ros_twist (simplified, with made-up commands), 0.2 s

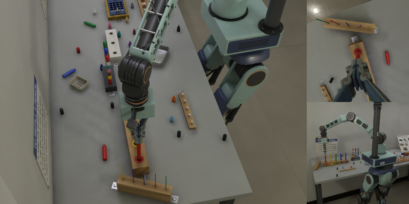R 478 447 954, 0 0 -100, 100 -9 0, 0. Base. Camera 600 1131 1921, -16 -63 -76, -97 24 0

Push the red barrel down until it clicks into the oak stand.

twist: {linear: {x: 0.001, y: 0.000, z: 0.040}, angular: {x: 0.00, y: 0.00, z: 0.00}}
gripper: {position: 0.000}
cmd_vel: {linear: {x: 0.000, y: 0.000}, angular: {z: 0.00}}
